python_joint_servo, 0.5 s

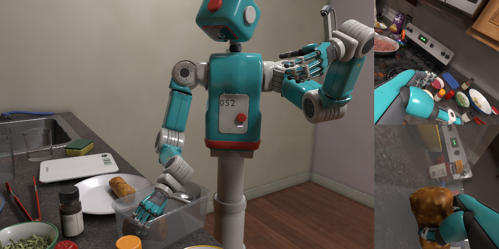R joints 18 13 -20 83 -30 -57 34, 421 -200 31, 23 -42 -88, 94 -13 31, 31, tips 11 9 83, 14 48 83, 3 52 83, -9 46 80, -18 46 72. L joints 72 17 -3 78 69 -89 65, 431 80 413, -7 -97 -24, -98 2 20, 63, tips 10 8 81, 14 -69 82, 3 -70 83, -8 -70 80, -19 -69 68. Torso joints 624. Camera 1052 -32 455, -96 -11 -26, -11 99 0
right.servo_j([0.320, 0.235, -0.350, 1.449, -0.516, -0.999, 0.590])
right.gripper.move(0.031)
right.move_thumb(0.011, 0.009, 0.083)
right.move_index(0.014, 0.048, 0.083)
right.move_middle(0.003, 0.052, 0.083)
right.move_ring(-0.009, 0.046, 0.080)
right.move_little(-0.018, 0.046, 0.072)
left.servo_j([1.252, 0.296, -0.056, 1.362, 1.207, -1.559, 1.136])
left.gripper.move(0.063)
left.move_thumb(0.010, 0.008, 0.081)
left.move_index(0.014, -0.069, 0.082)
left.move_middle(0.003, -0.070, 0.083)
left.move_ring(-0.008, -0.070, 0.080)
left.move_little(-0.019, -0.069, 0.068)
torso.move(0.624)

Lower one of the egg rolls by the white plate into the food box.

right.servo_j([0.321, 0.227, -0.352, 1.402, -0.536, -0.963, 0.617])
right.gripper.move(0.027)
right.move_thumb(0.010, 0.013, 0.082)
right.move_index(0.014, 0.047, 0.083)
right.move_ring(-0.009, 0.044, 0.080)
right.move_little(-0.019, 0.045, 0.072)
left.servo_j([1.254, 0.295, -0.057, 1.356, 1.206, -1.557, 1.134])
